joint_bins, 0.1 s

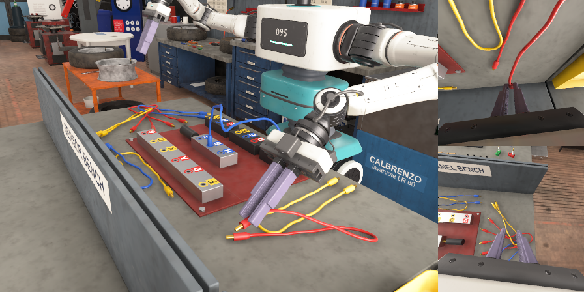R joints 101 85 -68 117 89 -97 36, 433 -416 1138, 45 -4 -89, -8 -100 0, 30. L joints 111 81 -127 117 38 -43 -111, 556 412 964, 76 7 -65, -11 99 -1, 14. Torso joints 383. Base. Camera 895 838 1342, -49 -77 -41, -85 53 1

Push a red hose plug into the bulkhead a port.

129 127 129 127 129 126 128 60 140 114 127 129 143 100 146 0 125 128 128 128
